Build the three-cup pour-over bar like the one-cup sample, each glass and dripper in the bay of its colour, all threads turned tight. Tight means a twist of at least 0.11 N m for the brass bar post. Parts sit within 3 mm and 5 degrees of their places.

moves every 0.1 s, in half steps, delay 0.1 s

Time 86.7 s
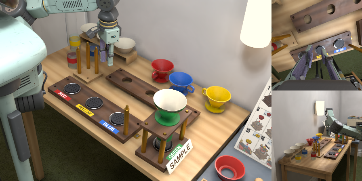C539 R485679512500600499549499413026e399644529

R465498592502462499500
R465498592502462501500
R466496594502460501500
R467498590502462499500
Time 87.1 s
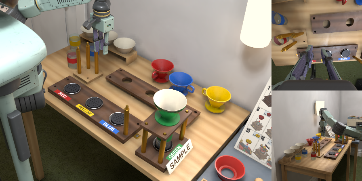C539 R477679533500600499573499432026e391645526

R468498588502464499500
R472498572500470500500
R482498548501480502500
R490500525502488501500
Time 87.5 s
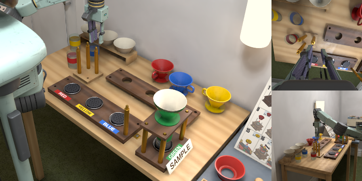C539 R470678551501600499588499453026e388645525

R497500511
hold
hold
hold
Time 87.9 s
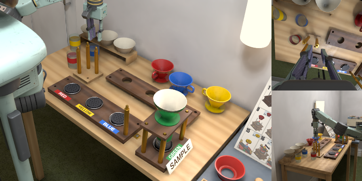C539 R469678554500600500591500458026e388645525

R501514498
R501532498
R501556498
R502570499
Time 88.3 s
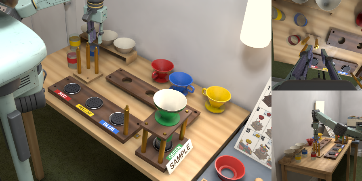C539 R469681554500600500591500457026e388647526

R500566500
R500544500
R500520500
hold
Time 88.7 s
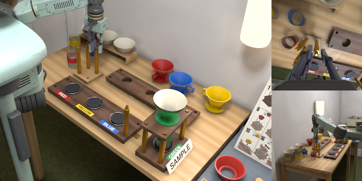C539 R469694554500600500591500458026e386653527

R500500500
R500500500500500500482
hold
R500500500
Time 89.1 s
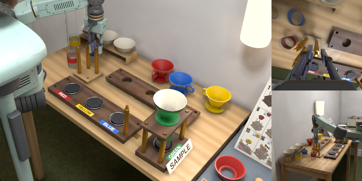C539 R469694554500600500591500458023e385653527

hold
hold
hold
hold
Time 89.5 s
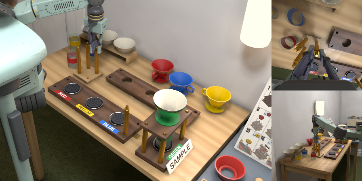C539 R469694554500600500591500458016e385653527

hold
R500486500
R501470498
R507450488500496500500
R514442475500490500500e512456491
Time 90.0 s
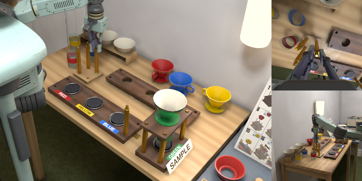C539 R469692554500600500591500458016e386652527

R525452456500480500500e516456491
R536470436500470500500
R545486421500464500500
R550494416500462500500
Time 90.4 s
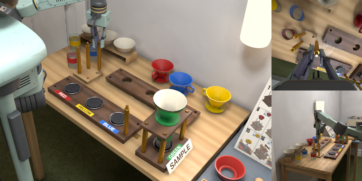C539 R474682545500600500595500470016e389644525

R551496413500462500500
R551496413498462499500
R549496414498460499500e544486509
R549496414499460498500e549496513
